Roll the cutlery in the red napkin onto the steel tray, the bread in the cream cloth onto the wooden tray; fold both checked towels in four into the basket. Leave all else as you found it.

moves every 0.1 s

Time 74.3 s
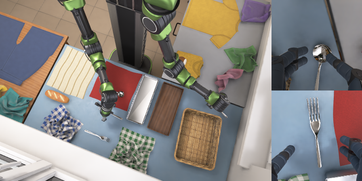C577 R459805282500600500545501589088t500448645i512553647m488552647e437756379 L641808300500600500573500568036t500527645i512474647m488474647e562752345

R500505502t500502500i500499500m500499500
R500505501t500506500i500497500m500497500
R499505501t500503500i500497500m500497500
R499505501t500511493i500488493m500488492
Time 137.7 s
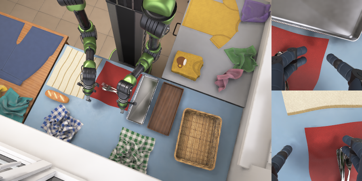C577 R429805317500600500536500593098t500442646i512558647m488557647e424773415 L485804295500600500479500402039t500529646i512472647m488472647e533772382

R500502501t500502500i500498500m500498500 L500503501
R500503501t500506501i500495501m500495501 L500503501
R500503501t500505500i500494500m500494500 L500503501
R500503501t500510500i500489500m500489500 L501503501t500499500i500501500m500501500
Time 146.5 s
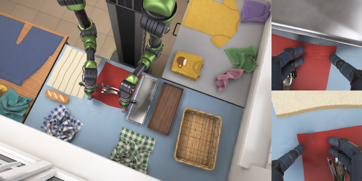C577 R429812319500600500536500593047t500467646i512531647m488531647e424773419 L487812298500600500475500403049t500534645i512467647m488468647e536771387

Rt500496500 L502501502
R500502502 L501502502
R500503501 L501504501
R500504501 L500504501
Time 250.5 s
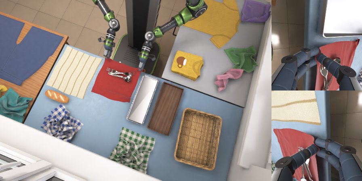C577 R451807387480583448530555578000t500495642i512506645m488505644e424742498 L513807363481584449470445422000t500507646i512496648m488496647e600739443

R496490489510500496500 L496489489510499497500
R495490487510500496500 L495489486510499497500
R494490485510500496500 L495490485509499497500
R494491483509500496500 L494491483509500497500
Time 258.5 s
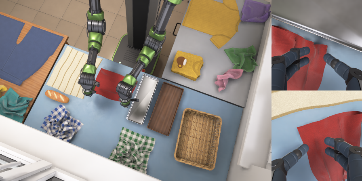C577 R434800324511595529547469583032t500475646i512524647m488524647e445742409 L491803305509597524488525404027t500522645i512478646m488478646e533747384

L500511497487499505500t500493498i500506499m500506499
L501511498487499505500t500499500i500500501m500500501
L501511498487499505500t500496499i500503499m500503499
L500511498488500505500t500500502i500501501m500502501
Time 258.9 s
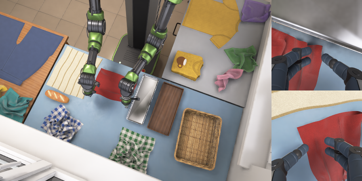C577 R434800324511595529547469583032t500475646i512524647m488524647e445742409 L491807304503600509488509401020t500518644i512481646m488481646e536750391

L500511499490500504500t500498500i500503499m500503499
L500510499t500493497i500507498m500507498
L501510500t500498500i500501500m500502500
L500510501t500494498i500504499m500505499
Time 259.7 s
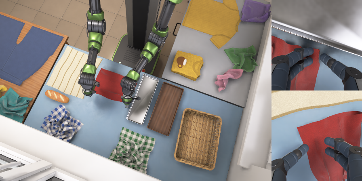C577 R434800324511595529547469583032t500475646i512524647m488524647e445742409 L491813303500600500487500401014t500516645i512485646m488485646e538751394

hold
L500500501
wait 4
L500499502
hold
hold
hold
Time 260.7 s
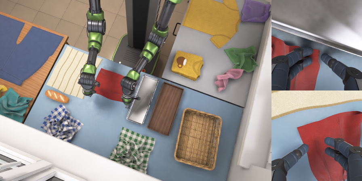C577 R434800324511595529547469583032t500475646i512524647m488524647e445742409 L491814303500600500487500401016t500517645i512484646m488485646e538751394

hold
L500500501
L500501501
L501502501
Lm500499500
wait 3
Lt500498500i500501500m500501500
L500502500t500494498i500505499m500505499
L500501500t500489496i500508497m500508497
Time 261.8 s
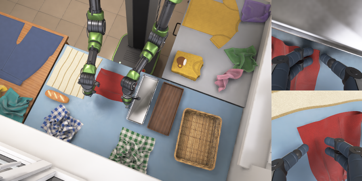C577 R434800324511595529547469583032t500475646i512524647m488524647e445742409 L491814303500600500487500401010t500514644i512486646m488487646e538751394

L500501499t500486494i500511496m500511496
hold
L500500498t500492497i500507498m500507498
L500500499
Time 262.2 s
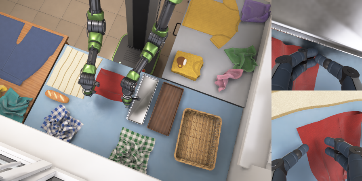C577 R434800324511595529547469583032t500475646i512524647m488524647e445742409 L491815303500600500487500401000t500505641i512493643m488494643e538751394

L500501499i500505499
L500502499t500494497i500506498m500506498
L500502498
Lm500506498
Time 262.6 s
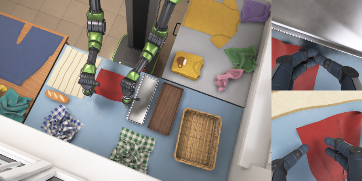C577 R434800324511595529547470583032t500475646i512524647m488524647e445742409 L491815302500600500487500401000t500505641i512494643m488494644e538751393

L500501498
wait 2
L501502501
Lt500493497
hold
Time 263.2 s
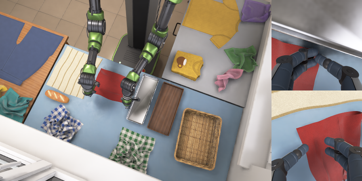C577 R434800324511595529547469583032t500475646i512524647m488524647e445742409 L491815301500600500487500401000t500505641i512494643m488494644e538751393

hold
Lm500506498
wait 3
L501498501
L501496502
L501493502i500506498
L501488503
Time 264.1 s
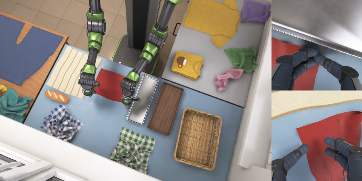C577 R434800324511595529547469583032t500475646i512524647m488524647e445742409 L491814301500600500488500401000t500505641i512494644m488494644e538751393

L500484504
L500480505
L501477507
L501475509
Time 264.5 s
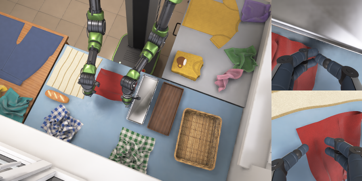C577 R434800324511595529547469583032t500475646i512524647m488524647e445742409 L491808303500600500487500401000t500505642i512494644m488495644e538751394

L502475512
L502476513
L502478515500501500500
L502480515
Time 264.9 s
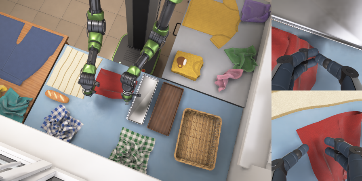C577 R434800324511595529547469583032t500475646i512524647m488524647e445742409 L491800307500600500487500401000t500505642i512494644m488495644e540752397

L503482517500502499500
L503484516
L503486514
L502489512500501500500
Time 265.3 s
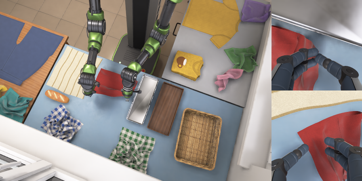C577 R434800324511595529547469583032t500475646i512524647m488524647e445742409 L492796311500600500486500401000t500505642i512494644m488495644e541753400

hold
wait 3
L500499501
hold
L501498501
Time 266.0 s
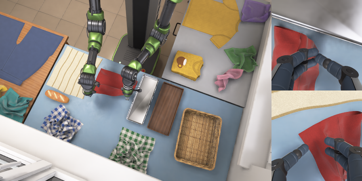C577 R434800324511595529547469583032t500475646i512524647m488524647e445742409 L492794313500600500485500401000t500505642i512494644m488495644e542753401

hold
R500498501e500505498 Le498506497
Re500511498 L500499501e498511496
Re500517498 Le497517495
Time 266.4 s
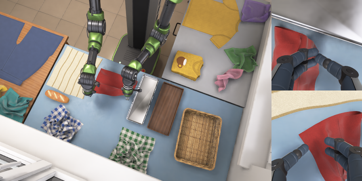C577 R434800324511595529547469583032t500475646i512524647m488524647e445743409 L493794313500600500485500401000t500505642i512494644m488495644e542755401

Re500520497 Le496520494
Re500522497 L500498501e496522494
Re500523496 Le495523493
Re500523496 Le495524492
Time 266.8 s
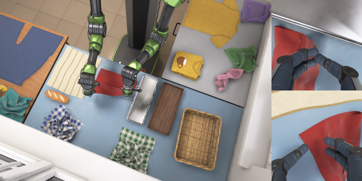C577 R433800324511595528547470583032t500475646i512524647m488524647e444750408 L492794313500600500485500401000t500505642i512494644m488495644e541761400

R500499501e500522495 Le495522492
Re500519495 L500500501e495520493
R500500501e500515496 Le496516493
Re500511496
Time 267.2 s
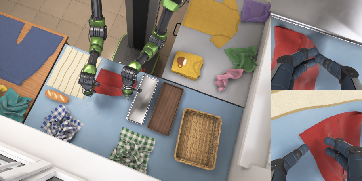C577 R433800324511595528547470583032t500475646i512524647m488524647e444756407 L493794313500600500485500401000t500505642i512494644m488495644e540768398

hold
hold
hold
hold
R505501498501500499500
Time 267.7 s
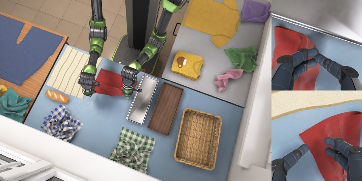C577 R433800324511595529547469583032t500475646i512524647m488524647e444758407 L492794313500600500485500401000t500505642i512494644m488495644e539770398

R511502494502501498500i500501500m500501500
R519503489503501496500
R525504485505502494500
R529504482505502493500
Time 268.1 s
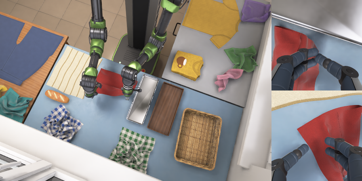C577 R438801321515594531546465582032t500475646i512524647m488524647e445756403 L492794313500600500485500401000t500505642i512494644m488495644e539770398

R531505481506503493500t500499500
R532505480506502493500
R532505480506502492500
R532506482505502492500
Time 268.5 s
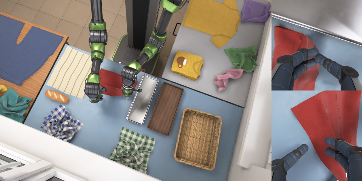C577 R447802315522590537545457578033t500474646i512524647m488525647e447748394 L492794313500600500485500401000t500505642i512494644m488495644e539770398

R531507485505501491500
R530509490505500491500
R530510493506499490500
R530511495506499490500
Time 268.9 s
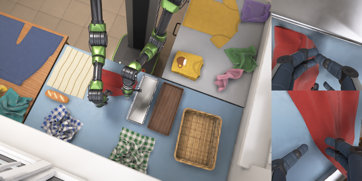C577 R458806310531585543541447575033t500474646i512525647m488525647e449740386 L493794313500600500485500401000t500505642i512494644m488495644e539770398

R529511496506499490500
R526509499504499491500
R522507504503499493500
R517504510
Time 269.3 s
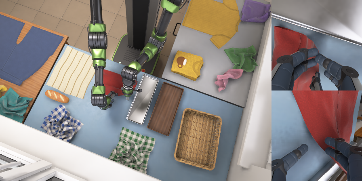C577 R466808309538579548535440572033t500474646i512525647m488525647e450731379 L493794312500600500485500401000t500505642i512494644m488495644e539770398

R512502514
R509501518
R507500519500500499500
R507500519
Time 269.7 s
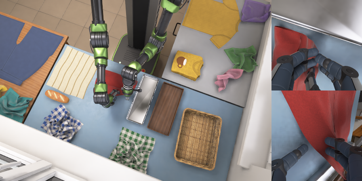C577 R470810314540578549533438572033t500474646i512525647m488525647e451738384 L493794313500600500485500401000t500505642i512494644m488495644e539770398

R506499519
R506499517
R504499514
R503499509
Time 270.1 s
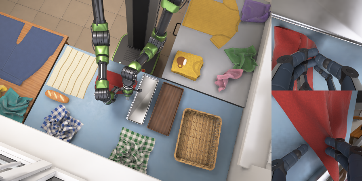C577 R472810319541577549533438572033t500474646i512525647m488525647e452745390 L493794313500600500485500401000t500505642i512494644m488495644e539770398

hold
hold
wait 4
R500499502
hold
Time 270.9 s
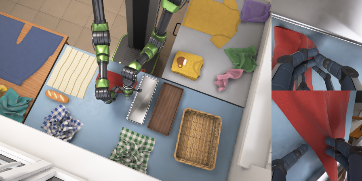C577 R472809320541577549532438571033t500474646i512525647m488525647e452746391 L493794313500600500485500401000t500505642i512494644m488495644e539770398

hold
hold
R499498499 L500499499
R498497497499500501500 L500499497
R496496493498501502500 L499500494
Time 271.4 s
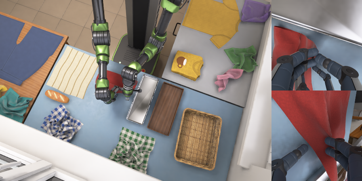C577 R472809319540578549533438572033t500474646i512525647m488525647e452745391 L493794312500600500485500401000t500505642i512494644m488495644e539770397

R495496490498501503500 L499500492
R495495488497501503500 L499500491
R495495487497501504500 L499499490
R494495486497501504500 L499500489
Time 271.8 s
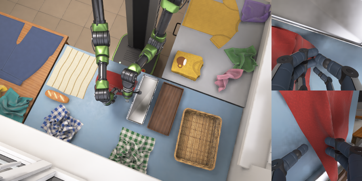C577 R470808315538580546536441573033t500474646i512525647m488525647e452743389 L492794309500600500485500401000t500505642i512494644m488495644e538769395

R494496486496501504500 L499500489500500501500
R493497486496501504500 L498501488501500502500
R493498486496501505500 L498501487501500503500
R493498486496501505500 L498502486501500504500
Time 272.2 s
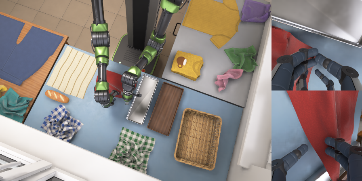C577 R468807311535583543539445574033t500474646i512525647m488525647e452740386 L492795305498600501485500401000t500505642i512494644m488495644e537768392

R493499487496501505500 L498503486501500504500
R494499488496501504500 L499502488501500504500
R495499491497501503500 L499501490
hold
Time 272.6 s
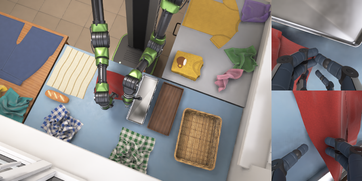C577 R466808306532586539542450576033t500474646i512525647m488525647e453737384 L491796301494600502485501401000t500505642i512494644m488495644e537767389

R498499498
hold
hold
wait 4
R494497505498500502500t500499500i500502500m500502500
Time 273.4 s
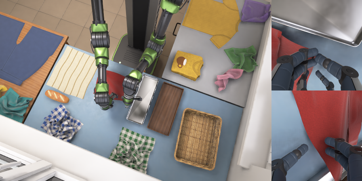C577 R466808305531587539542451576033t500474646i512525647m488525647e453737383 L491796300494600502485501401000t500505642i512494644m488495644e537767389

R486495508495499504500t500497500i500503500m500503500
R476492513492499506500i500503500m500503500
R468490517489498508500t500497500i500503500m500503500
R465490520488498509500t500497500i500503500m500503500
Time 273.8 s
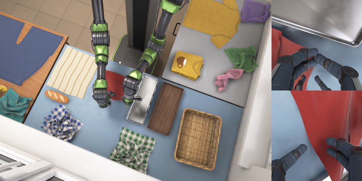C577 R460806308526591532544459580039t500471646i512527647m488527647e451745391 L491796300494600502485501401000t500505642i512494644m488495644e537767389

R465492521487497510500t500497500i500503500m500503500
R468496521488497509500
R472499521488497509500t500498500i500502500m500502500
R474501521488497509500
